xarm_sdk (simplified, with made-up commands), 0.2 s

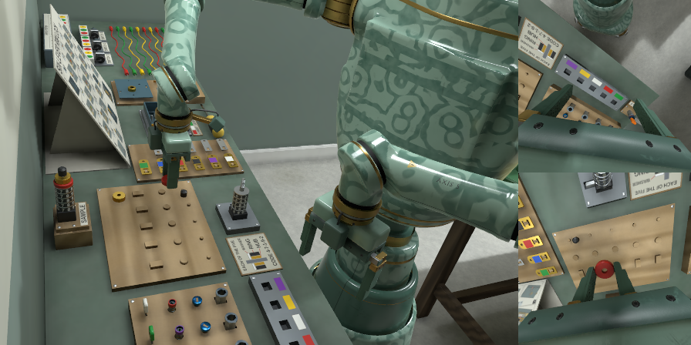R 445 -300 106, 0 -1 -100, 40 92 -1, 33. L 407 92 145, 0 0 -100, 1 100 0, 110. Base. Camera 934 341 688, -64 -53 -56, -71 69 15
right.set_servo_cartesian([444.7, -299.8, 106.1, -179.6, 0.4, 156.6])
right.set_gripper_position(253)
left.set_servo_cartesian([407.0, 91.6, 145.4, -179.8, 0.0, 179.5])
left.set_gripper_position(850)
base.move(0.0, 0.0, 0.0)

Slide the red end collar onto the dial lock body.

right.set_servo_cartesian([403.5, -271.6, 121.3, -179.5, -0.1, 156.6])
right.set_gripper_position(1)
left.set_servo_cartesian([406.9, 91.5, 145.4, -179.8, 0.0, 179.5])
base.move(0.0, -0.1, 0.0)
